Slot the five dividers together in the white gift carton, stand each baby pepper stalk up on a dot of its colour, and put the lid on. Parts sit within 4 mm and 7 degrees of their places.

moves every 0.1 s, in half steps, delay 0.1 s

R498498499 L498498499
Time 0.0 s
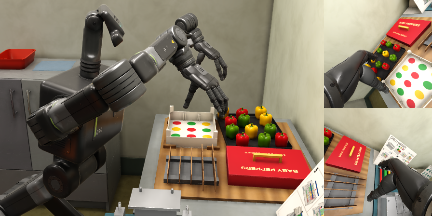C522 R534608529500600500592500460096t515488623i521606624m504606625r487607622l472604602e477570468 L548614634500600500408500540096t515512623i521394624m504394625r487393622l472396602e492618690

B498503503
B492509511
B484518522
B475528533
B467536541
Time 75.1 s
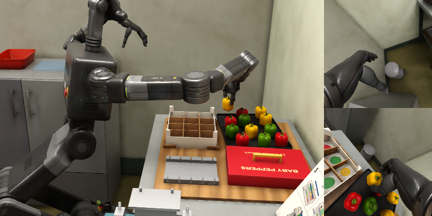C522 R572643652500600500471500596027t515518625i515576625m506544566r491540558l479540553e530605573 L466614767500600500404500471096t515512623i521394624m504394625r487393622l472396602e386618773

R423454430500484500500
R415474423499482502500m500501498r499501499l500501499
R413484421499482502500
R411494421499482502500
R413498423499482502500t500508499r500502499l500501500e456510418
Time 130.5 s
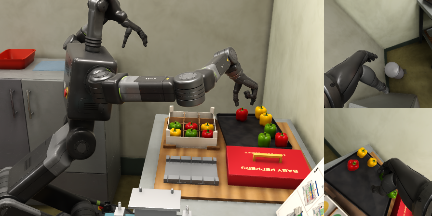C522 R592642634499600500599501516031t515515624i515579626m507544574r490540566l478539559e526602562 L466614767500600500404500471096t515512623i521394624m504394625r487393622l472396602e386618773

R607514541499540498500e534502627
R592524537499534498500e522504618
R573530528501526498500
R543532516501516498500
R522530504501508498500
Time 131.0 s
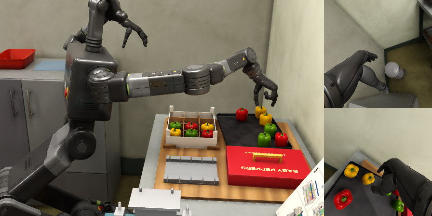C522 R612648642499600500600501490031t515515624i515579626m507544574r490540566l478539559e532604588 L467615767500600500404500471096t515512623i521394624m504394625r487393622l472396602e387618773

R507518498
R501508496501502498500
hold
hold
hold
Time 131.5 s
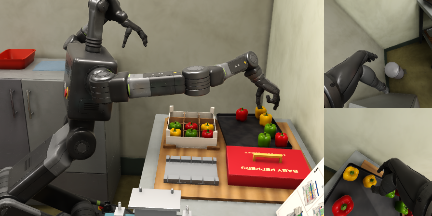C522 R613651642500600500599500489031t515515624i515579626m507544574r490540566l478539559e532605589 L466614767500600500404500471096t515512623i521394624m504394625r487393622l472396602e387618773

hold
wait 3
R499510498
R499524496
R499536496
R499538498
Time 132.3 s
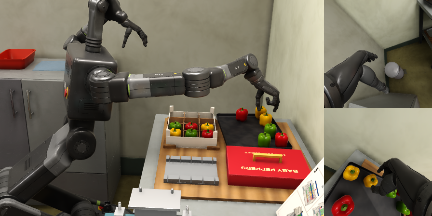C522 R613655642500600500599500489031t515515624i515579626m507544574r490540566l478539559e532608589 L466614767500600500404500471096t515512623i521394624m504394625r487393622l472396602e387618773

R498534499
R499526498
R499514498
hold
R499498498
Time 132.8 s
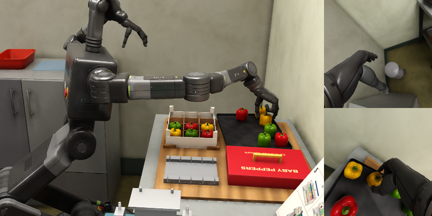C522 R613661642500600500599500489031t515515624i515579626m507544574r490540566l478539559e532611588 L466614767500600500404500471096t515512623i521394624m504394625r487393622l472396602e387618773

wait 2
Rt500505500i500495500
R499500498
Rt500505500i500494500
Rt500502500i501497500
Rt500506499i501492499m500500498r500500499l501500498
Rt500508498i501490498m500500497r500500497
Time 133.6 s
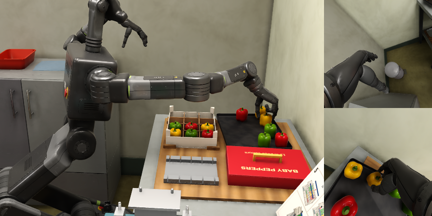C522 R613661642500600500599500489027t515518625i515576626m507544574r490540566l478539559e532611588 L466614767500600500404500471096t515512623i521394624m504394625r487393622l472396602e387618773

Ri501491498m500500497l501501497
R499496498t501510499i501490499m500500497r500500497
R499480498i501491499m500500497r500500497l501501497
R499458498m500500497
R499428498m500500497r500500497l500500498e497462503
R490408497m500500497r500501497l500500498e496450501
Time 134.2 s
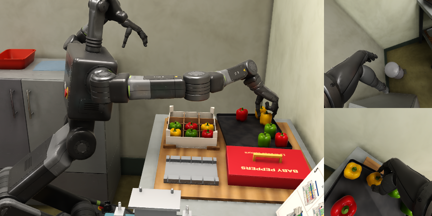C522 R613658642500600500599500489026t515519624i515574626m507544568r490540561l479540555e532609588 L467614767500600500404500471096t515512623i521394624m504394625r487393622l472396602e387618773

R464402495500506500500
R434414491500514500500m500500497r500501498l500501498
R406436487500522500500
R392458486500524500500m500501498r500501498
R384476486500526500500e488474453
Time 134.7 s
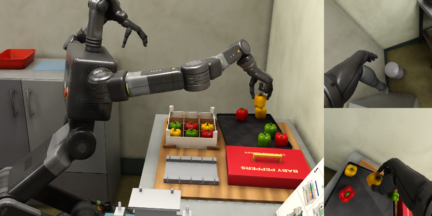C522 R600637641500600500598500478026t515519625i515574626m507544564r490541558l478541552e530597579 L466614767500600500404500471096t515512623i521394624m504394625r487393622l472396602e387618773

R382486485499528502500m500501499l500501499e489480464
R379494487499528502500r499501499e491484473
R377498486499528502500e492486477
R379500487499526502500e488466484
R379498487499526502500e479440494
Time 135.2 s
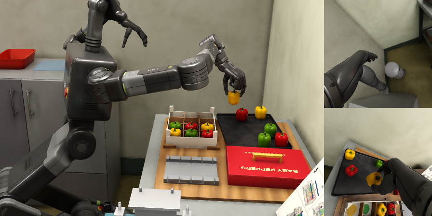C522 R574634638501600500591499459026t515519625i515574626m507545563r490542556l478542551e528593572 L466615767500600500404500471096t515512623i521394624m504394625r487393622l472396602e386618773

R379498487499528502500e475426502
R377500486499528502500e470420511
R378502484499528504500e464416517
R380506485499528504500e460414527
R382514485499528502500e455414536
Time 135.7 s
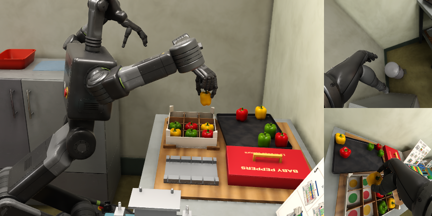C522 R541635635501600500578499438026t515519625i515574626m507545563r490542556l478542551e519572574 L466614767500600500404500471096t515512623i521394624m504394625r487393622l472396602e387618773

R388522487499526502500e453418543
R408534488499520502500e468446543
R432542490501516502500
R460542494
R483532495
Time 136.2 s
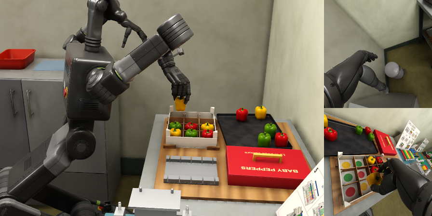C522 R519642633501600500566499425026t515519625i515574626m507545563r490542556l478542551e514562583 L466614767500600500404500471096t515512623i521394624m504394625r487393622l472396602e387618773

R496518499499502502500
hold
hold
hold
hold
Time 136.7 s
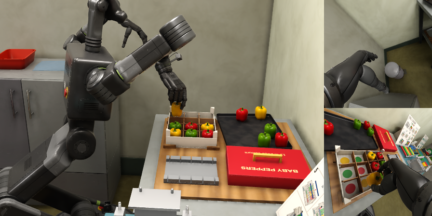C522 R518645633500600500565500424026t515519625i515574626m507545563r490542556l478542551e515563584 L466614767500600500404500471096t515512623i521394624m504394625r487393622l472396602e387618773

hold
hold
R502500499
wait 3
R497512497
R495528497
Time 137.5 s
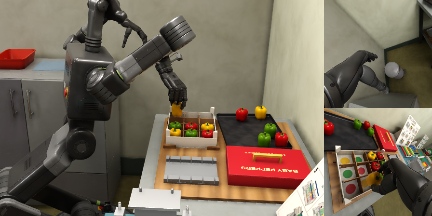C522 R518646633500600500565500424026t515519625i515574626m507545563r490542556l478542551e515563584 L466614767500600500404500471096t515512623i521394624m504394625r487393622l472396602e387618773

R495540495
R499542498
R501544498
R501542498
R499536498
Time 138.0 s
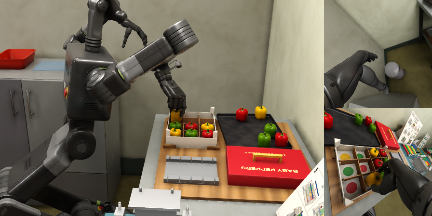C522 R517656633500600500565500424026t515519625i515574626m507545563r490542556l478542551e519569589 L466614767500600500404500471096t515512623i521394624m504394625r487393622l472396602e387618773

R499528498
hold
hold
R501498498
hold
hold
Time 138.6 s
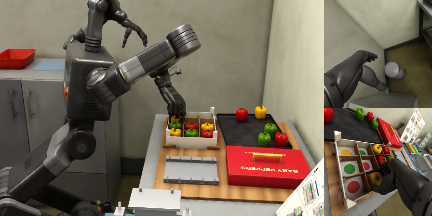C522 R517661633500600500565500424026t515519625i515574626m507545563r490542556l478542551e520571590 L466614767500600500404500471096t515512623i521394624m504394625r487393622l472396602e387618773

R499500498t500505499i500495499
R499502498t499500500i500499500
Rt500499500i500501500
R501500498t500498500i500502500
Rt500498500i500502500
Rt500497500i500503500
Rt500496500
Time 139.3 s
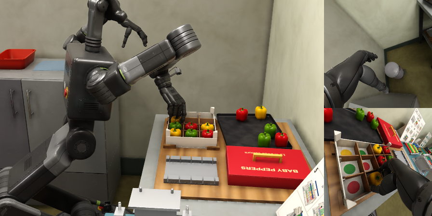C522 R517661633500600500565500424030t515517624i515577626m507545563r490542556l478542551e520571590 L466614767500600500404500471096t515512623i521394624m504394625r487393622l472396602e387618773

R499496498
R499482498t500496500
R501460498500498500500
R510436501500496500500m500500501r500500501l500500501
R525422507500492500500t499501500m500499505r500500503l501498503e471462468
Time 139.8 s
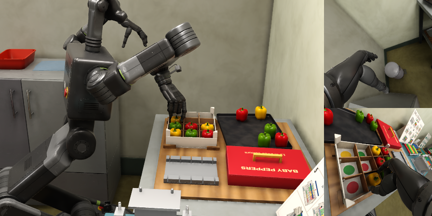C522 R518654633500600500566500425034t516513624i515579626m507545563r490542556l478542551e518568587 L466614767500600500404500471096t515512623i521394624m504394625r487393622l472396602e387618773

R556430517500484500500m500499506r500499504l501497504
R582446526500476500500t499502500i500499500m500500506r500498507l500499504
R603466532500470500500m500500506r500500504l500499502
R610480531500468500500t500501500m500499505r500500504l500500502e511516490
R612492532501468498500r500500502e513518499
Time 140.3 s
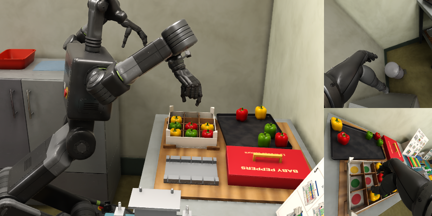C522 R535643638499600500578500437032t515514624i515579626m507544571r490541563l478540556e516566582 L466614767500600500404500471096t515512623i521394624m504394625r487393622l472396602e387618773

R611496534501466498500m500500502r500499503l501500502
R611500536501466498500
R611500536502466499500l501500502
R611502536502468499500e519530513
R609504533502468499500e519530522
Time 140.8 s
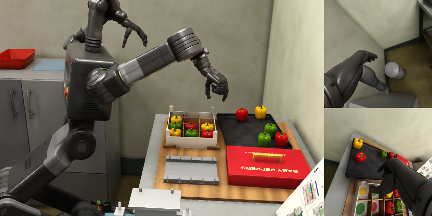C522 R565642648499600500593501464031t515515624i515578626m507544574r490540566l479539559e521573583 L466614767500600500404500471096t515512623i521394624m504394625r487393622l472396602e387618773

R607510535501468498500l500500501e519532530
R601516533501468498500
R586524527501474498500
R567530522502480499500
R538532512502488499500
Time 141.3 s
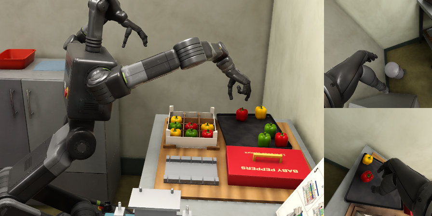C522 R588646655499600499599501486031t515515624i515578626m507544574r490540566l478539560e526583590 L467614767500600500404500471096t515512623i521394624m504394625r487393622l472396602e387618773

R515528506
R502516501501498496500
R498506499501498498500
hold
hold
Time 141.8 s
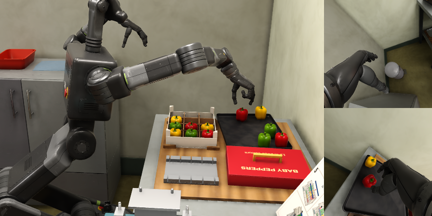C522 R590651656500600500599500490031t515515624i515578626m507544574r490540566l478539560e528586590 L466614767500600500404500471096t515512623i521394624m504394625r487393622l472396602e387618773

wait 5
R499510498
R499524498
R499536496e504510507
R501538498
R499534498
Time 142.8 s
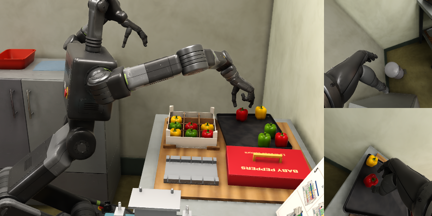C522 R591656656500600500599500490031t515515624i515578626m507544574r490540566l478539560e528588591 L467614767500600500404500471096t515512623i521394624m504394625r487393622l472396602e387618774

R499526498
R499514498
hold
hold
hold
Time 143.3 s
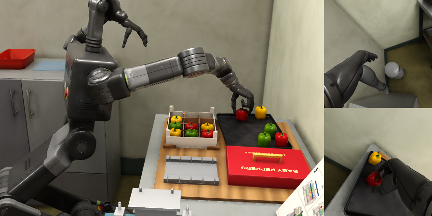C522 R591661656500600500599500490031t515515624i515578626m507544574r490540566l478539560e529590591 L466614767500600500404500471096t515512623i521394624m504394625r487393622l472396602e387618774

R499498498t500503500i500496500
R499500498t500505500i500494500
hold
Rt500503499
Rt501507499i501492499m500500498r500500498l500500498
Rt501509499i501491498m500500497r500500497l501500497
Rt500510499i501489498m500500497
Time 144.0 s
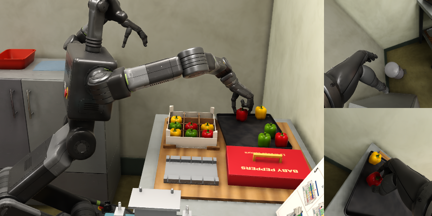C522 R591661656500600500599500490028t515517624i515575626m507544573r490540564l478539558e529590591 L466614767500600500404500471096t515512623i521394624m504394625r487393622l472396602e387618773

R499496498i501490498m500500497r500500497l501501497
R499480498m500500497r500500497
R499460498m500500497l500500498
R499432498t501510499i501491499m500500497r500500497l500500498
R493416494
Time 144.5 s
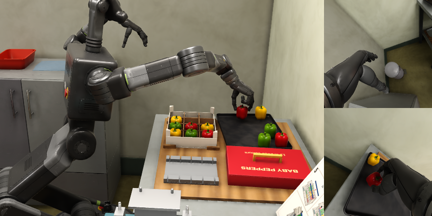C522 R591655656500600500599500490027t515517624i515574625m507544568r490540561l479540554e528587590 L467614767500600500404500471096t515512623i521394624m504394625r487393622l472396602e387618774

R474406487500490500500m500500497r500501497l500501498e481450472
R452412479500480500500e475448446
R428430466500470500500t500509499m500500497r500501498l500501498e472454420
R413454460502466501500e471470407
R406474458502462501500e469482405
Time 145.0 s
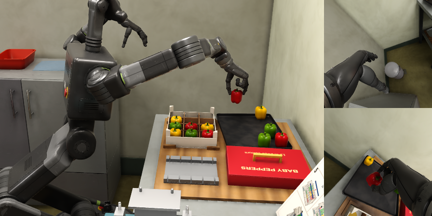C522 R578636651501600500600499507027t515518624i515575626m507544564r490541557l478541552e522576576 L466614767500600500404500471096t515512623i521394624m504394625r487393622l472396602e386618773

R406486458499460502500m500501499r500501499e469494407
R406494458499460502500e468502411
R404498458499460502500e465506414
R404502458499460502500r499501499
R406506458499462502500
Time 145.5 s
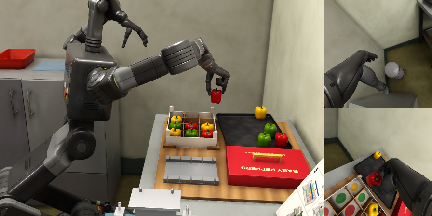C522 R557634642500600500593500537027t515518624i515574626m507545563r490542556l478541551e515576558 L466614767500600500404500471096t515512623i521394624m504394625r487393622l472396602e387618773

R407514461499462502500
R413522462499464502500
R428534466501470502500e471532445
R448540476502478501500
R473538486500488500500
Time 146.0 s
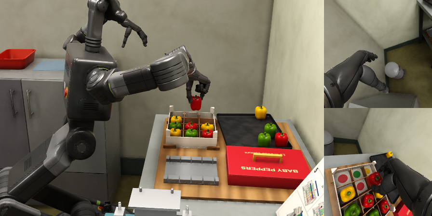C522 R536640633500600500578500562027t515518624i515574626m507545563r489542556l478541551e507583540 L466614767500600500404500471096t515512623i521394624m504394625r487393622l472396602e386618773

R489530495
R499518498499498502500
hold
R501500498
hold
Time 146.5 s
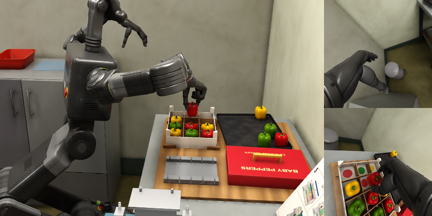C522 R534645632500600500576500565027t515518624i515574626m507545563r489542556l478541551e507587537 L466614767500600500404500471096t515512623i521394624m504394625r487393622l472396602e386618773

hold
hold
hold
R502500499
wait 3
R499512498
R497528497
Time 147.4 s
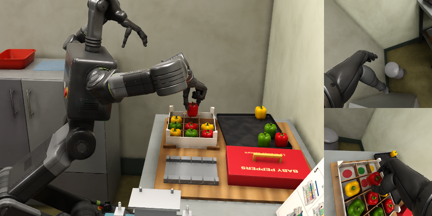C522 R534645632500600500576500565027t515518624i515574626m507545563r489542556l478541551e507587538 L466614767500600500404500471096t515512623i521394624m504394625r487393622l472396602e386618773

R497540497
R499542498
R501542498
R501542498
R501538498e509514505
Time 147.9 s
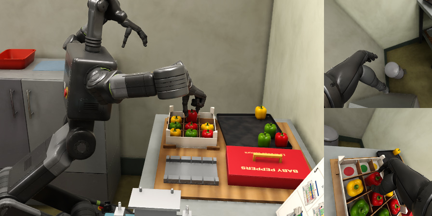C522 R533656632500600500576500565027t515518624i515574626m507545563r489542556l478541551e509592538 L466614767500600500404500471096t515512623i521394624m504394625r487393622l472396602e386618773

R501530498e507510504
Re503504503
R499504498
hold
hold
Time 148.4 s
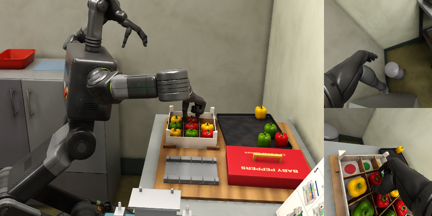C522 R533661632500600500576500565027t515518624i515574626m507545563r489542556l478541551e510593539 L466614767500600500404500471096t515512623i521394624m504394625r487393622l472396602e386618773

hold
R500500500t500505499i501495499
Rt500499500i500499500
R501502498i500501500
R501500498t500499500i500502500
Rt500498500i500502500
Ri500502500
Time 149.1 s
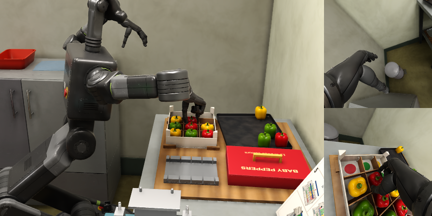C522 R533661632500600500576500565030t515516624i515577626m507545563r489542556l478541551e510593539 L466614767500600500404500471096t515512623i521394624m504394625r487393622l472396602e386618773

Rt500498500
R501496498t500498500
R501482498t500497500
R501462496
R510436492t500501500i500501500m500499503r500499502l500499502
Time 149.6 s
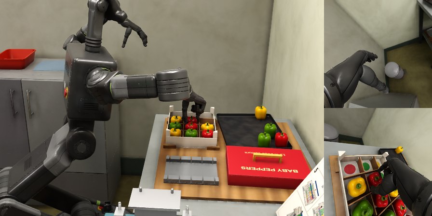C522 R534658632500600500576500565034t515513624i515578626m507545563r489542556l478541551e509592538 L466614767500600500404500471096t515512623i521394624m504394625r487393622l472396602e386618773

R523422485m500499507r500499504l501497503e475474485
R549428470m500498507r501497505l501498505e471482478
R576446454m500500506r500499506l501499503
R594468442m500500505l500500502
R599482439r500501503l500500502
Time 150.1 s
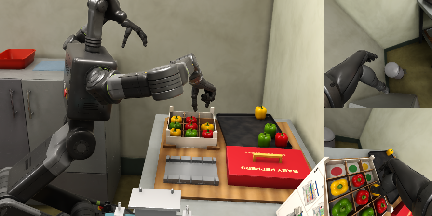C522 R547643624500600500576500565032t515514624i515579626m507543572r490540563l478539556e503590533 L466614767500600500404500471096t515512623i521394624m504394625r487393622l472396602e386618773

R601490440r500500502
R601494440r500500502l501500502
R599498439501498498500r500500502l501500502e505504503
R599500439e509504506
R601500440
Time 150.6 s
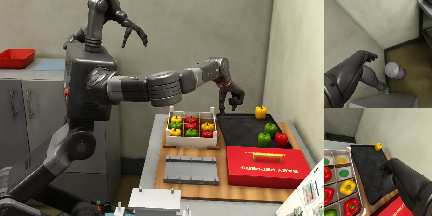C522 R572642609500600501575500566032t515515624i515579626m507543574r490540566l479539559e504593532 L466614767500600500404500471096t515512623i521394624m504394625r487393622l472396602e386618773

R601504440
R598508441
R592514444
R577522452
R560528462
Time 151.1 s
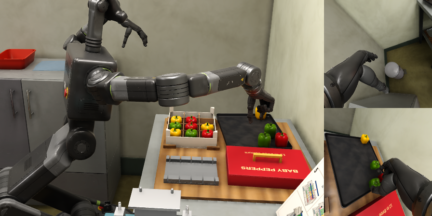C522 R593644596499600501575500566032t515515624i515579626m507543574r490540566l479539559e510596537 L466614767500600500404500471096t515512623i521394624m504394625r487393622l472396602e387618773

R535530478e518510517
R515526490
R503514497
hold
hold
